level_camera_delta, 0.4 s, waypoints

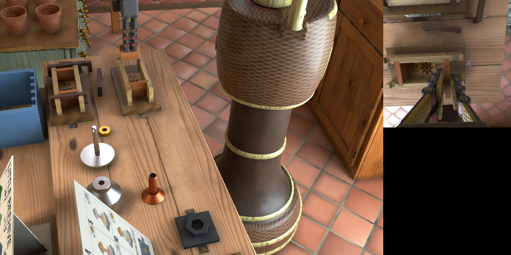R -164 795 1289, 0 100 -1, -27 1 96, 11. Base. Camera 941, 3 66 75, 100 -5 0

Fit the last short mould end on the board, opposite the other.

R500515501501499499489 B500500500
